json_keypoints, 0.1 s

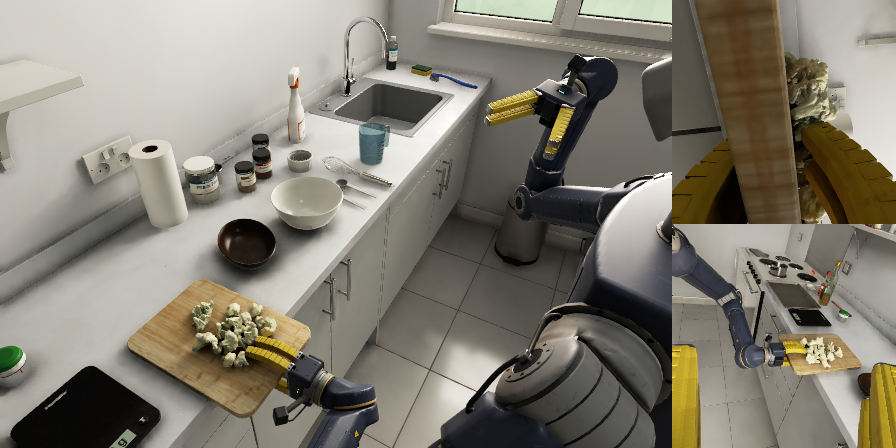R 330 -226 1324, 16 96 -24, 98 -13 14, 110. L 566 283 918, 97 24 1, -1 0 100, 28. Camera 47 580 1700, 55 -58 -61, -73 -69 0
{"right": {"points": [311.4, -341.4, 1353.0, 266.3, -218.1, 1315.6, 394.1, -234.6, 1333.3]}, "left": {"points": [450.0, 254.0, 917.5, 566.3, 282.9, 942.3, 566.6, 283.1, 894.2]}}

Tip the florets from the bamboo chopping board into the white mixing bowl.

{"right": {"points": [311.4, -341.2, 1353.0, 266.2, -218.0, 1315.6, 394.1, -234.5, 1333.4]}, "left": {"points": [449.4, 255.2, 917.5, 565.9, 283.8, 928.4, 566.0, 283.8, 908.1]}}
